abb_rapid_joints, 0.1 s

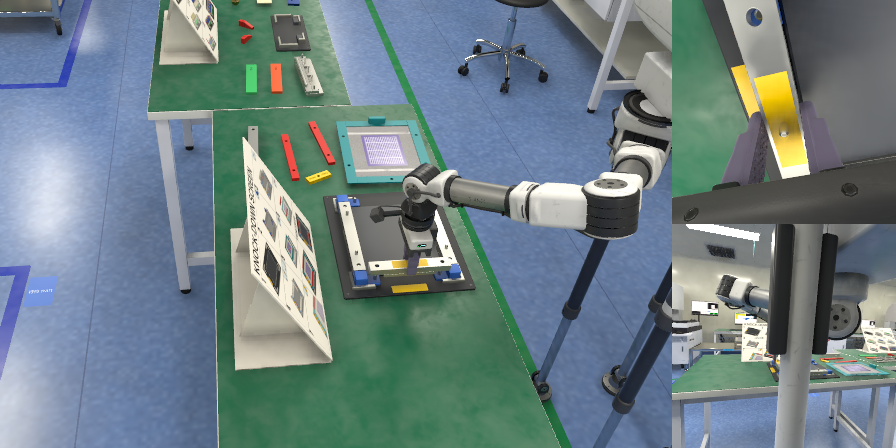R joints -55 104 105 109 81 71 -49, 716 30 856, 0 0 -100, -2 -100 0, 27. Torso joints 630. Base. Camera 1099 1073 1905, -15 -74 -65, -99 16 5
MoveAbsJ [-55.3,104.2,105.4,108.6,80.8,71.1,-48.8], vmax, fine, tool0;
g_MoveTo 27.3;
Set_torso [629.7];
Set_base [0.0,0.0,0.0];

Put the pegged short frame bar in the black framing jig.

MoveAbsJ [-55.6,104.5,105.3,109.3,81.7,70.5,-49.5], vmax, fine, tool0;
g_MoveTo 14.4;
